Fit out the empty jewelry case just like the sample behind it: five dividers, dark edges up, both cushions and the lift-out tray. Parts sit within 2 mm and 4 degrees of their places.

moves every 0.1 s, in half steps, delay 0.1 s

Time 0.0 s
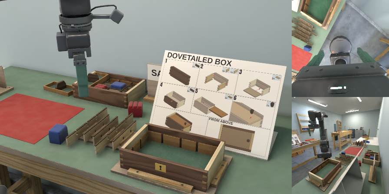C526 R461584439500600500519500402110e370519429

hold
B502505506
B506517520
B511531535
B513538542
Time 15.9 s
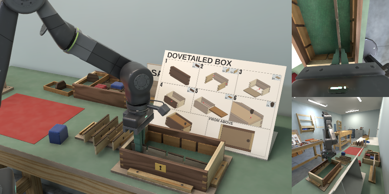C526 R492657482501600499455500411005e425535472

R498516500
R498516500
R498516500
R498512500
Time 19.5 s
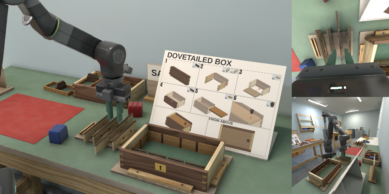C526 R470653522500600499589500454026e411533487

hold
R499500498500500500500
hold
hold
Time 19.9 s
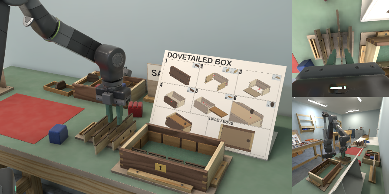C526 R470654522500600500589500455026e411533487

hold
hold
R499498498
R499498496
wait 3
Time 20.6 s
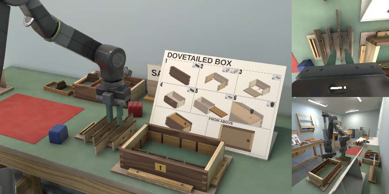C526 R470654521500600500589500455026e411533487

R499506498
R499518498
R500534498
R500544498
R498536500
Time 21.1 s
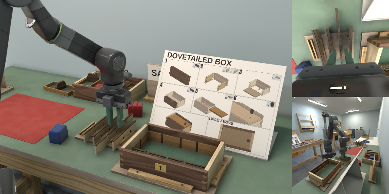C526 R470660521500600500589500455026e414536489

R498522500
R499510498
hold
hold
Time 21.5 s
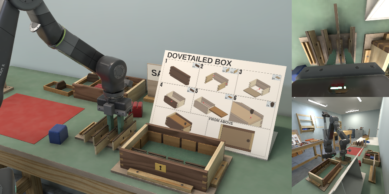C526 R470664521500600500589500455026e416537491

R498498500500500500474
hold
R499498498
hold
hold
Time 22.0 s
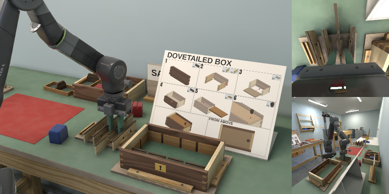C526 R470664521500600500589500455018e416537491

hold
hold
hold
R498492500
R498482500
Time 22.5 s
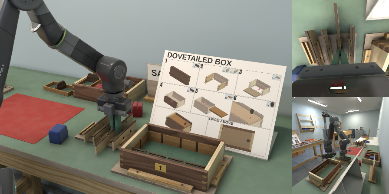C526 R470664521500600500589500455005e415537491

R499456498
R501434494500498500500
R511424488500490500500
R523428479500478500500
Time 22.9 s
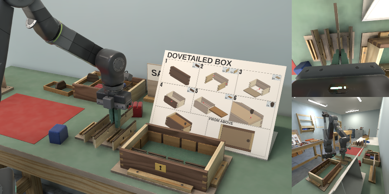C526 R471654521500600500590500456005e411532485

R544444461500462500500
R564464445500446500500
R581480435500434500500
R589486427500426500500
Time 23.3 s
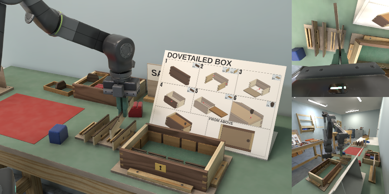C526 R482643512500600500599500487005e414532479

R592488423500422500500
R592488423500422498500
R589490427500424498500
R584490430499426498500
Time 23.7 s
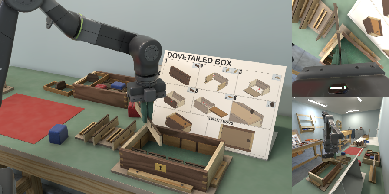C526 R502641496499600500590500543005e426537474

R570496440499438498500
R552504455500454500500
R531516472500472500500
R513526487500486498500
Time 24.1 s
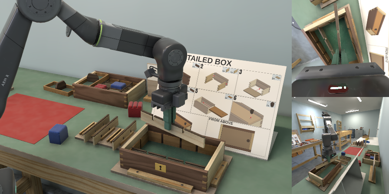C526 R516641484499600500565500576005e435542472

R503522497
R498512500
hold
hold
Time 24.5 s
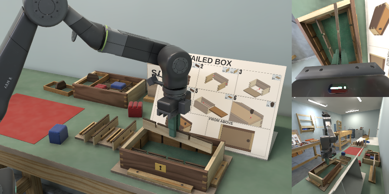C526 R517646483500600500562500578005e436543472

hold
hold
hold
R498498501
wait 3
R500508500
R500516500500498500500
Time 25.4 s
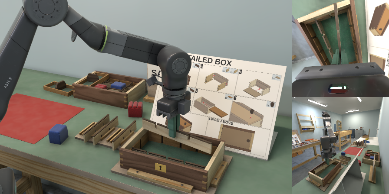C526 R517646484500600500562500578005e437543472

R500518500500490500500
R498516500500480500500
R496512499500476500500
R498510500500478500500
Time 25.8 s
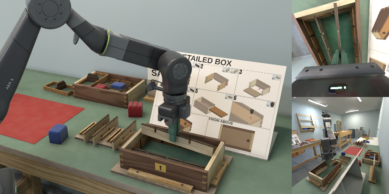C526 R517650484500600500552500585005e438544473

R498508500500484500500
R498506500500492500500
hold
R498500500
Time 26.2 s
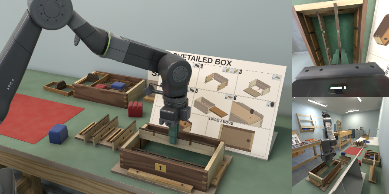C526 R517652484500600500546500589005e439545473

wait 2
R499500498500498500500
R497502497
R496504499
R498504500
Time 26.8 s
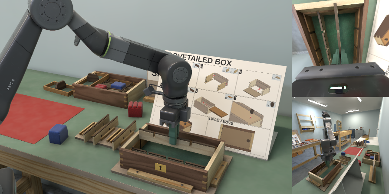C526 R517652484499600500545500589005e439545473

R498508500
R498510500
R498514500
R498520500
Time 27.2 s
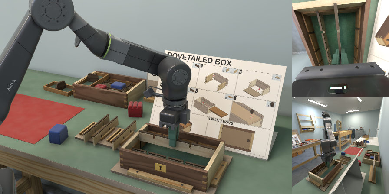C526 R517654484499600500545500589005e440546473

R498524500
R498524500
R498520500
R498516500
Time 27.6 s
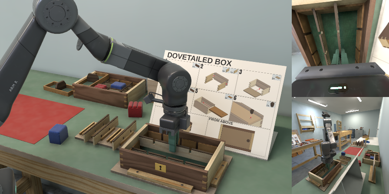C526 R517660484500600500545500589005e442548474

R498512500
R498508500
hold
hold
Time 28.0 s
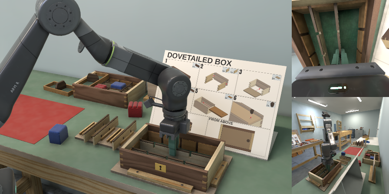C526 R517662484500600500545500589005e443549474

R498500500500500500521
hold
hold
hold
hold
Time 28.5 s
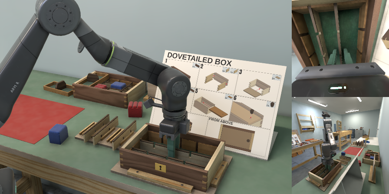C526 R517663484500600500545500589026e443549474

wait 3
R498492500
R498480500
R498456501
R493438503500504500500
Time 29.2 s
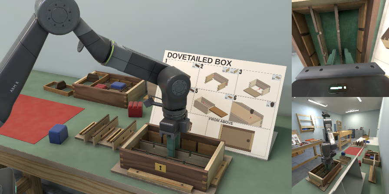C526 R517660484500600500545500589026e441547474

R481434512500512500500
R465444525500522500500
R443466542500540500500
R421486555500554500500
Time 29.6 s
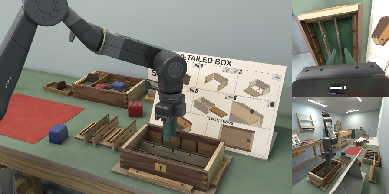C526 R512647487500600500556500583026e432540474

R407496564500564500500
R401500569500568500500
R399502571502570500500
R399502573502572500500
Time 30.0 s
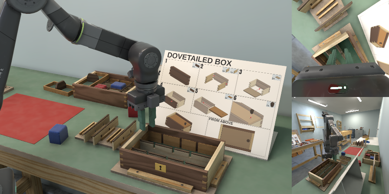C526 R492647502501600499588500547026e418534478

R399502571500572502500
R399502571500570502500
R401502569502570500500
R404502568502568500500
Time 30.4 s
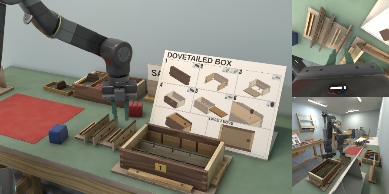C526 R470647517500600499600500496026e406530482

R416506558502558500500
R436510544502546500500
R461520526501528502500
R481528512500514502500
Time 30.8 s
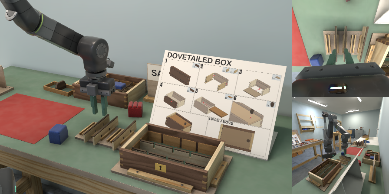C526 R454649529501600500591499458026e400529486

R495526505
R498514500
R499504498502500500500
hold
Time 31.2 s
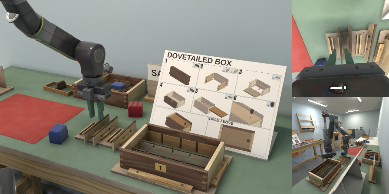C526 R453654530500600499589500455026e402530488

hold
R500500498
hold
R501500496
R501500496
hold
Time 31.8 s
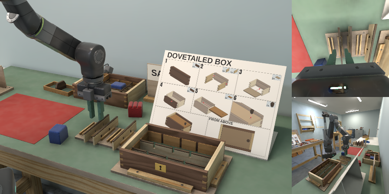C526 R453654530500600500589500455026e402531488

hold
hold
R499506498
R499518498
R499534498
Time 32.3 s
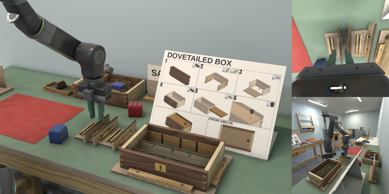C526 R453656530500600500589500455026e403531489

R500542498
R500536498
R500522498
R499510498
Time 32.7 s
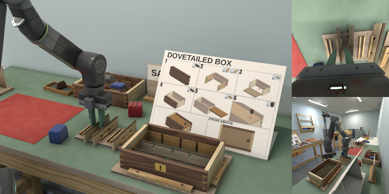C526 R453663530500600500589500455026e406534493

hold
hold
R498498500500500500474
hold
hold
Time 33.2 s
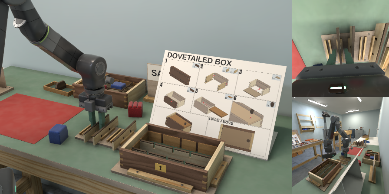C526 R453664530500600500589500455026e406534494

hold
hold
hold
hold
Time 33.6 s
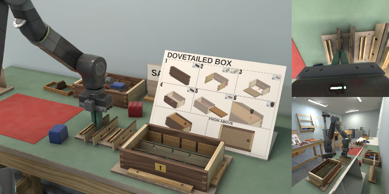C526 R453664530500600500589500455005e406534494

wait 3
R499498498
hold
R499496498
hold
R499498498
hold
R499492498
R499480498
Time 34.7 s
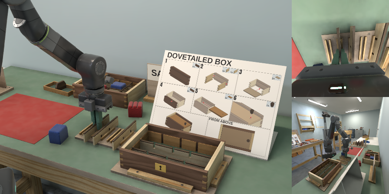C526 R453664530500600500589500455005e406534493

R500454498
R503432497500504500500
R513422487500516500500
R526428475500530500500
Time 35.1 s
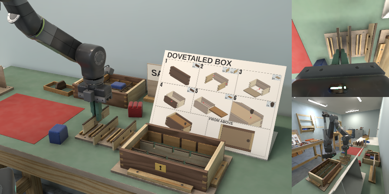C526 R454651529500600500587500450005e401530486

R546450462500552500500
R565472450500572500500
R578486440500586500500
R584492433498594500500
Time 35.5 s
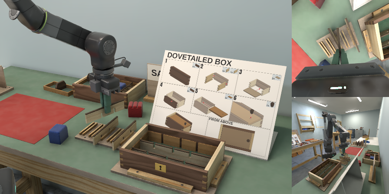C526 R467643519499600500552501415005e405529480

R586492430498596500500
R586494430500596500500
R586492432500596498500
R584492431499596498500
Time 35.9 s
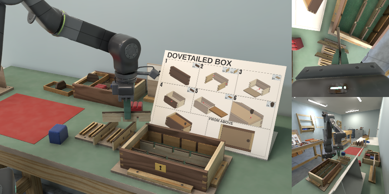C526 R489642502499600500473500404005e415532477

R584492431499596498500
R584494431500598500500
R586492432500598500500
R586492432498596500500
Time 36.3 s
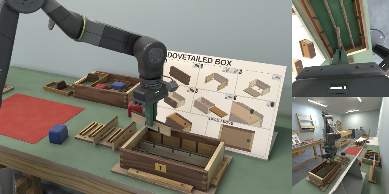C526 R506641490499600500421500439005e427537473

R584492433499594498500
R581494437500592498500
R569498444500578498500
R551506457500560500500
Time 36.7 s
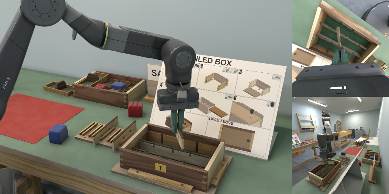C526 R523640476500600500400500501005e439544468

R531516474498538500500
R515526487499520498500
R505522497
R498512500500502500500
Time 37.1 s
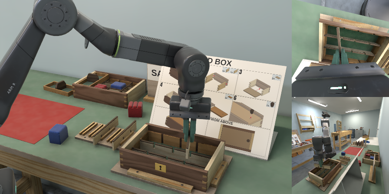C526 R528645473500600500402500520005e443547467

hold
R498502500
hold
hold
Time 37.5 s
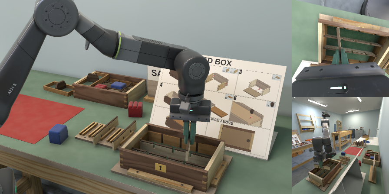C526 R528645473500600500402500520005e444548468

hold
hold
R498498501
hold
R496498501
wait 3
R500502500
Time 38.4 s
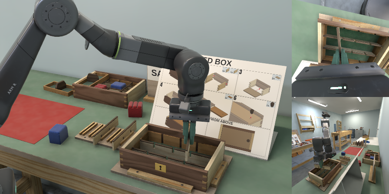C526 R528645473500600500402500520005e444548468

R498504500
R498502500
hold
hold
R498504501
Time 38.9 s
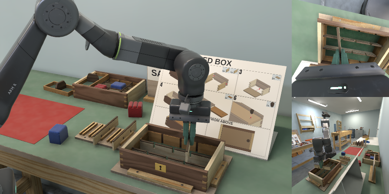C526 R528646473500600500402500520005e444548468

R498512501
R498514500500512500500
R498514500500526500500
R496512499500532498500
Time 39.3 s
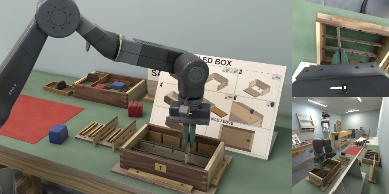C526 R528649473500600500404500526005e445549468

R496510501500530498500
R498506500500522500500
R498506500500512500500
R498504500
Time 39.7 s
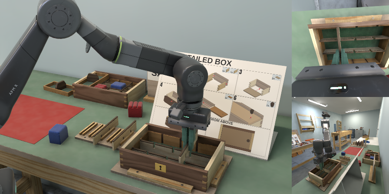C526 R527651473500600500410500544005e445549468

hold
hold
R498500500500502500500
R498502500500504500500
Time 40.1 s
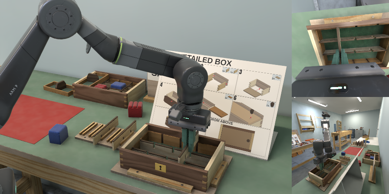C526 R527652473500600500411500546005e445549468

R498504500
R498504500
R498506500
R498508500
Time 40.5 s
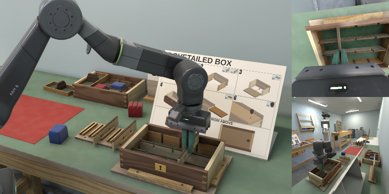C526 R527653473500600500412500547005e446550468

R498514500
R498520500
R498528500
R500526500500502500500
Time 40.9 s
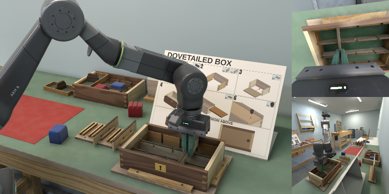C526 R527658473500600500411500546005e447551469

R498520500
R498518500
R498514500
R498508500
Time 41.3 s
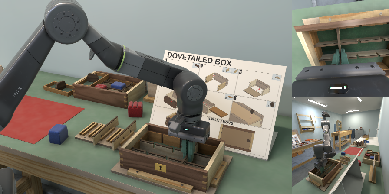C526 R527662473500600500411500546005e449553469

R498502500
hold
hold
R498498500500502500521
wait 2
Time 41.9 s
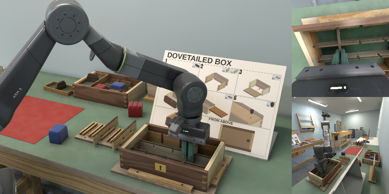C526 R527662473500600500411500546009e449553469

hold
hold
hold
R498492500
R498482500
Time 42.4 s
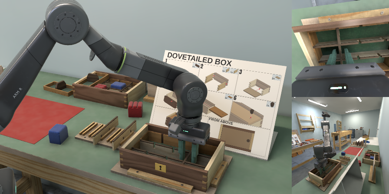C526 R527662473500600500412500547026e449553469

R495464503
R490450508
R474452523
R456464537
